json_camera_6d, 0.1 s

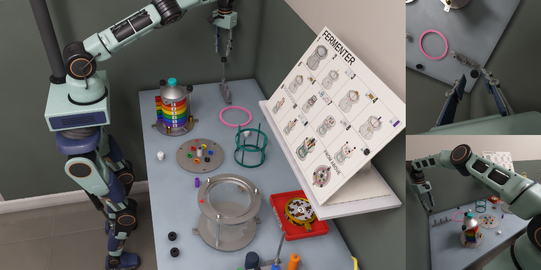R 96 -405 1707, -1 75 66, -79 -41 46, 45. Base. Camera 1065, 0 -75 -67
{"arm": {"position": [0.096, -0.405, 1.707], "rotation": [-0.610, 0.516, -0.601, -0.792, -0.406, 0.456], "gripper": 0.045}, "base": [0.000, 0.000, 0.000]}

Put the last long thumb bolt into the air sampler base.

{"arm": {"position": [0.101, -0.409, 1.710], "rotation": [-0.553, 0.552, -0.623, -0.833, -0.367, 0.415], "gripper": 0.045}, "base": [0.000, 0.000, 0.000]}
